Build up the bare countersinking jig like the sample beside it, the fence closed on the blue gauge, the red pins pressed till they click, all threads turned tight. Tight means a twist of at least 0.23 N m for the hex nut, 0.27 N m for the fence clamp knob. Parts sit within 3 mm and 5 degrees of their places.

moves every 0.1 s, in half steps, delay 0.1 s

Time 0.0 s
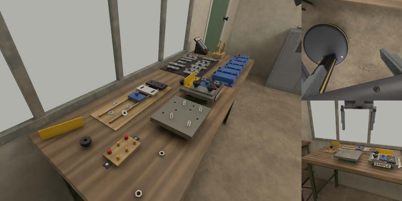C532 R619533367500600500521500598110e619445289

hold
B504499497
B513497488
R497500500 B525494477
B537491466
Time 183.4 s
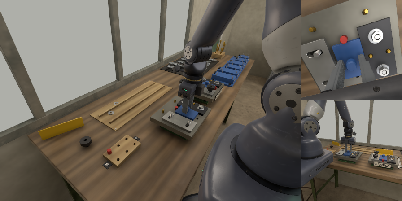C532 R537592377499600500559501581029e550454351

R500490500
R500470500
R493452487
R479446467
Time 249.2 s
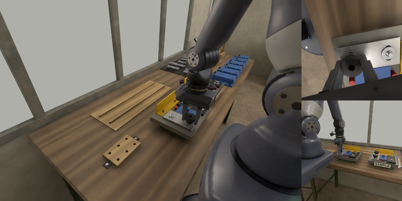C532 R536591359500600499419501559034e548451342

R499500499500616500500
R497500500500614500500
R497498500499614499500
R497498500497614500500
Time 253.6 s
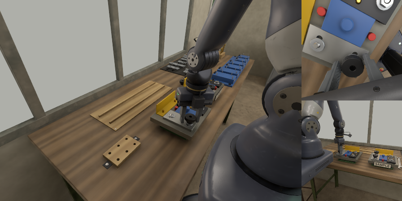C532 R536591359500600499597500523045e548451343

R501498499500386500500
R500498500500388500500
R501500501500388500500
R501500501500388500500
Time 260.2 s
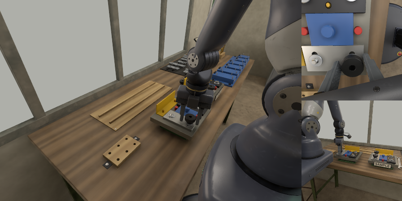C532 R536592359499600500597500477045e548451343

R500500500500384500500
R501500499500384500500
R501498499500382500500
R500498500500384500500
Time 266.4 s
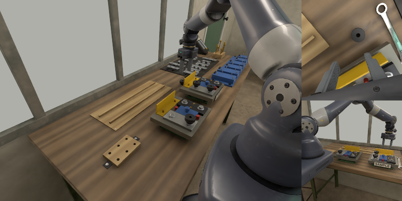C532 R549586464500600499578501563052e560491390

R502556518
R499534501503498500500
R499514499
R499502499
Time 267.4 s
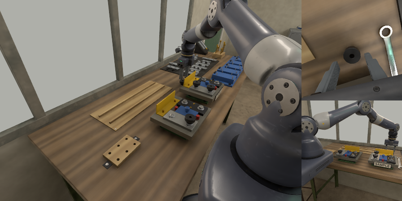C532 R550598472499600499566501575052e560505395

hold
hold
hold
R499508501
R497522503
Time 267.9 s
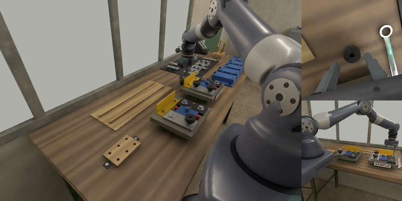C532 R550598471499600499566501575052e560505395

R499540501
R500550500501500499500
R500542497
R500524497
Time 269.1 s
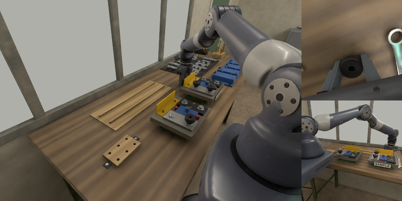C532 R550610472500600500566500575038e560514398

hold
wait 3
R500480497
R497454494500498500500
R494420483500486500500
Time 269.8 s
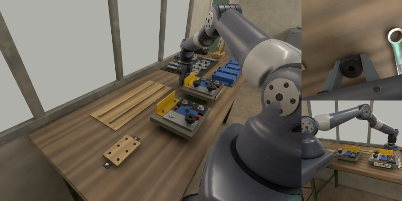C532 R550607472500600500566500575037e560512397

R491404463500472500500
R484404438500454500500
R477422414499438499500
R471440400499426499500
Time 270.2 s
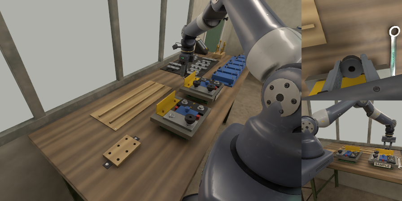C532 R547589462500600500543500590037e559493390

R469454393500420500500
R468464389499418501500
R466470388497416500500
R468478389499416499500
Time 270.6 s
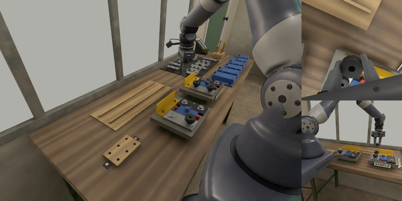C532 R541579439500600500485500599037e556472375

R467482386500414500500
R467488383499414501500
R469492385499414501500
R467496386500412500500
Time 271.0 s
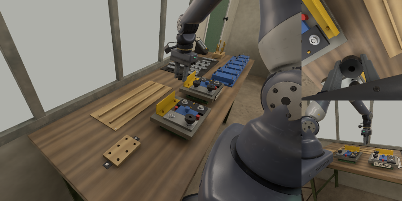C532 R534576414500600500428500570037e553459360

R466500388500414500500
R466506385499414499500
R469510388497414500500
R468518389499414501500
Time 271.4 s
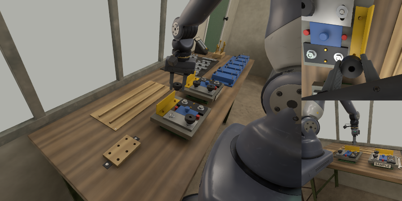C532 R526577390501600500401501511037e551452346

R472526399499424501500
R480536426500446500500
R489540459500468500500
R495530485
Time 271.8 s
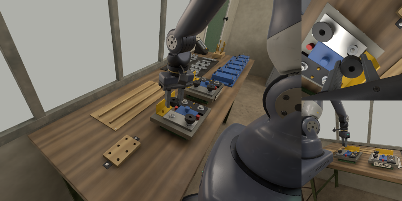C532 R521584371500600501407501463037e546450339

R500516497499498501500
hold
R500500500500500500500
hold
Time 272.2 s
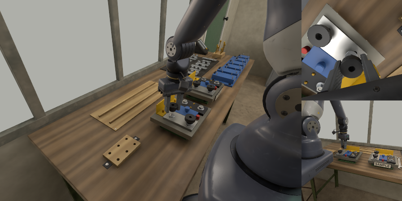C532 R521587370500600500408500460037e544452342

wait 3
R501500501
R503500503
hold
hold
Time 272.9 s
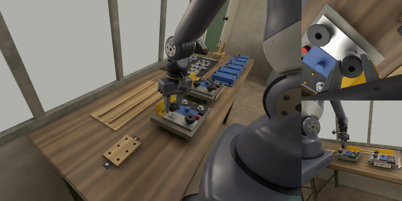C532 R521587370500600500408500460037e543452342

R500500500
hold
R501502499
R501508499
R503512500
R503512500
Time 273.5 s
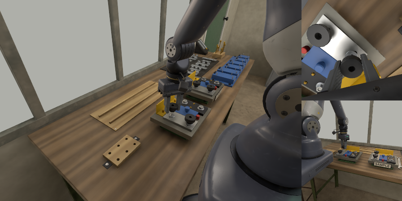C532 R521588370500600500408500460037e543453343

R501510499
R500508500
R500508500
R500508500
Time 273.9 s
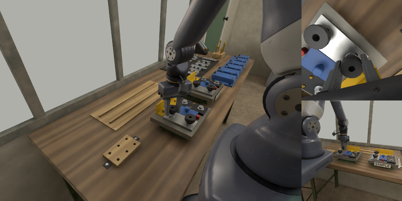C532 R521590370500600500408500460037e541454345

R500506500
hold
hold
R500506500500550500500
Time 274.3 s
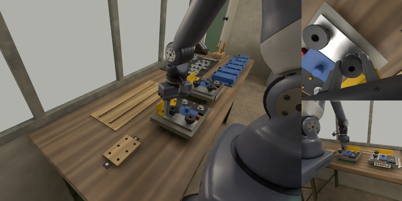C532 R521591370500600500408500460037e541455345

R500506500500598500500
R500506500500618500500
R500506500500620500500
R500506500499620501500
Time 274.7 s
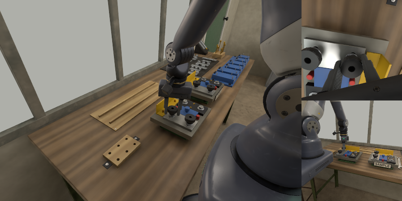C532 R521591370500600500404500528037e541455345

R500506500499620501500
R501506499500620500500
R501506499500620500500
R501506499500620500500
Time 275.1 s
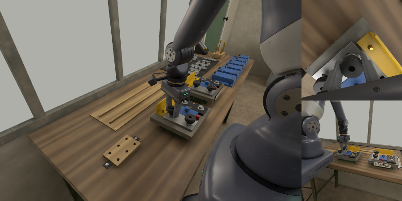C532 R521591370500600500461500592037e541455346

R501506499500620500500
R501506499500620500500
R501506499500620500500
R501506499500622500500
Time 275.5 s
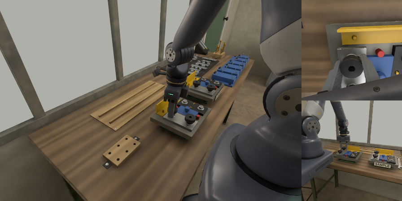C532 R521591370500600500547500588037e541455346

R501506499500620500500
R501506499500620500500
R501506499500620500500
R501506499500622500500
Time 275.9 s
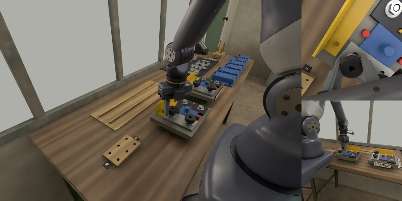C532 R521591370500600500598500519037e541455346

R500506497500622500500
R499506499500620500500
R500506500500622500500
R500506500500620500500
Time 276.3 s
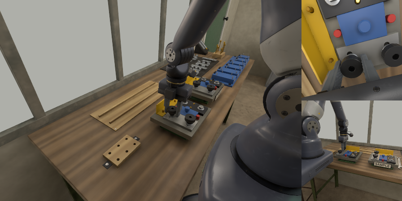C532 R521591370500600500576500435037e541455346

R500506500500620500500
R500506500500618500500
R500506500500620500500
R500506500500622500500
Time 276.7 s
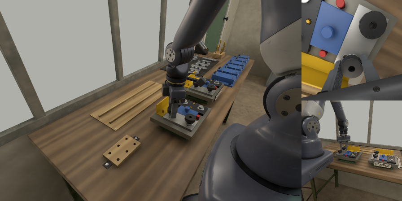C532 R521591370500600500498500400037e541455346

R500506500500614500500
R500506500500572500500
R500506500500526500500
R500506500500506500500
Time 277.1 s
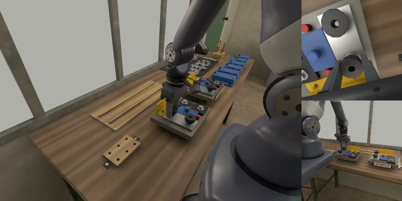C532 R521591370500600500438500422037e541455346

hold
hold
R500502500
R500500500500500500510
R500500500500500500509
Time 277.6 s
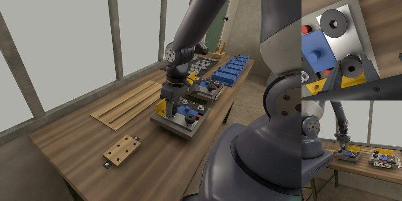C532 R521591370500600500437500422037e541455346

hold
hold
R501498499500492500500
R501498499500452500500
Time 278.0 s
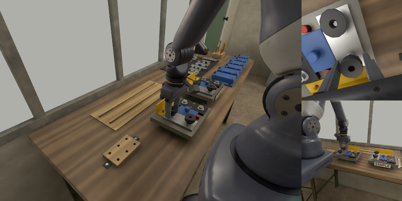C532 R521591370500600500438500422046e541455346

R501500499500410500500
R501500499500390500500
R501500499500386500500
R501498501500386500500
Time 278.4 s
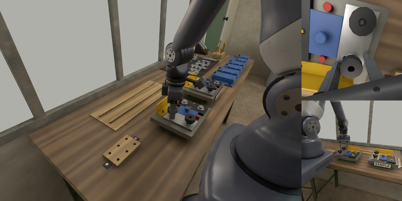C532 R521591370500600500499500400046e541455346

R501498501500386500500
R500498500500386500500
R501500499500386500500
R501500499500384500500
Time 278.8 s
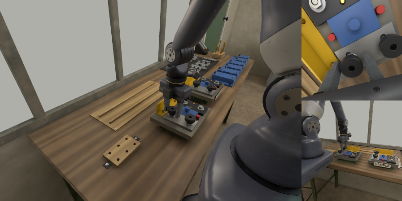C532 R521591370500600500575500434046e541455345

R500500500500386500500
R500498500500386500500
R501498501500386500500
R503500500500384500500
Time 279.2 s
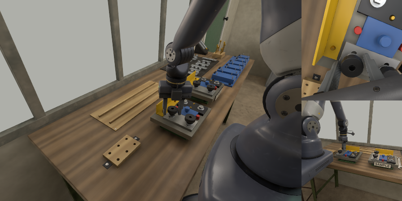C532 R521591370500600500599500515046e541454345

R501500499500386500500
R501500499500386500500
R500498500501386499500
R500498500501386499500
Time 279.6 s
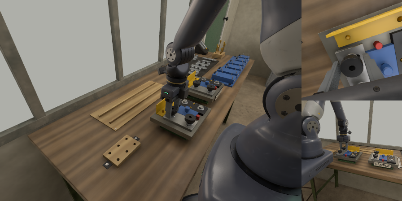C532 R521591370500600500553500585046e541454345

R500498500500386500500
R501500501500386500500
R501500501500384500500
R501500499500386500500
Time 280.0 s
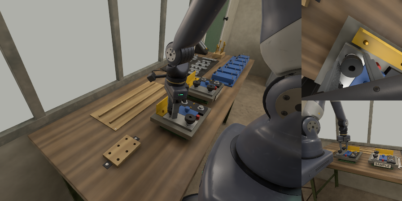C532 R521591370500600500470500595046e541454345

R501498499500386500500
R501498499500384500500
R500498500500392500500
R500500500500432500500
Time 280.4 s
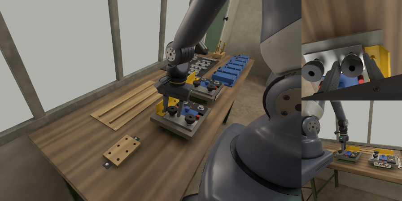C532 R521591370500600500408500540046e541454345

R501500501500476500460
R501500501500498500460
R501500499501502501460
R501500499501500501465
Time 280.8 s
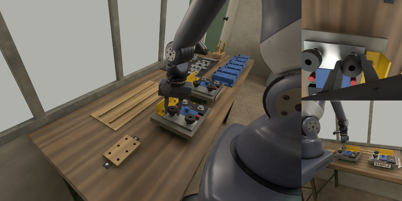C532 R521591370500600500402500521035e541454345

R501500499500508500500
R501500499500548500500
R501500499500592500500
R501500499500612500500
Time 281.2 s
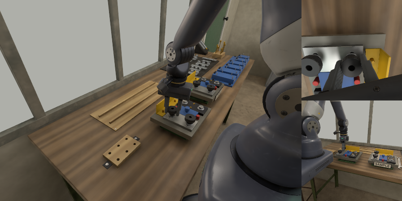C532 R521591370500600500410500544034e541454345

R501500499500614500500
R501500499500616500500
R501500499500616500500
R501500499500614500500
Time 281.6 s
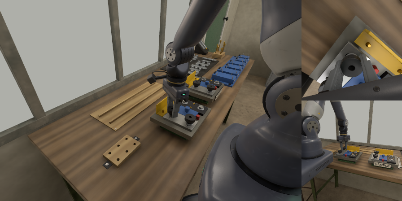C532 R521591370500600500476500597034e541454345

R501500499500614500500
R501500499499616501500
R500500500499616501500
R500500500500614500500
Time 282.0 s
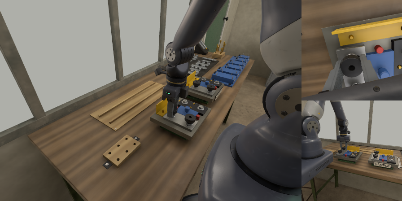C532 R521591370500600500558500582034e541454345

R500500500500614500500
R500500500501616501500
R500500500501616501500
R501500499500616500500
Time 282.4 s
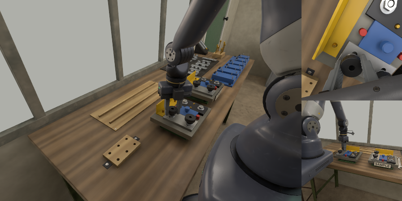C532 R521591370501600500600499510034e541454345

R501500499500614500500
R501500499501614501500
R501500499501616501500
R501500499500616500500
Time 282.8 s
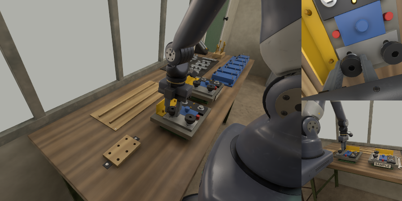C532 R521591370500600500572500431034e541454345

R501500499500616500500
R501500499501616501500
R501500499500616500500
R501500499500614500500
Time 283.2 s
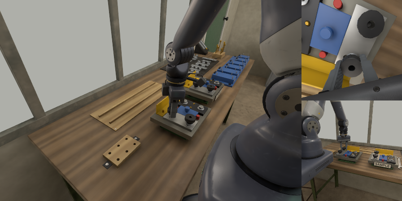C532 R521591370500600500494500400034e541455345

R501500499500606500500
R501500499500566500500
R501500499500526500500
hold
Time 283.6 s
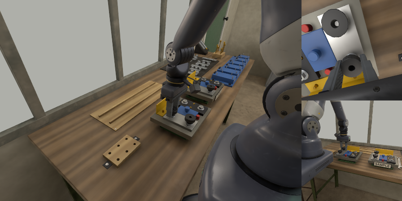C532 R521591370500600500438500422034e541455346

hold
R501500499500498500511
hold
hold
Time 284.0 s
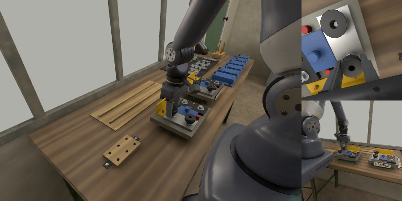C532 R521591370500600499437500422040e541455346

hold
R500498500500492500500
R500498500500454500500
R500500500501412501500
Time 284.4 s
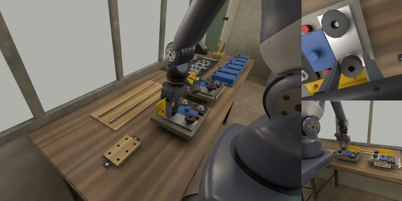C532 R521591370500600499443500418045e541455345

R500500500501390501500
R501500501500388500500
R501498501500386500500
R501498499500388500500
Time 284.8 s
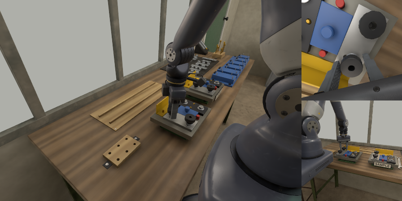C532 R521591370500600500519500402045e541455345

R501500499501388499500
R500500500501388499500
R500500500500388500500
R500500500500388500500
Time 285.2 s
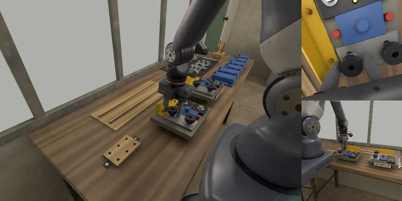C532 R521591370500600500586500449045e541455345

R503500500500386500500
R501498499500388500500
R500498500500388500500
R500500500500388500500
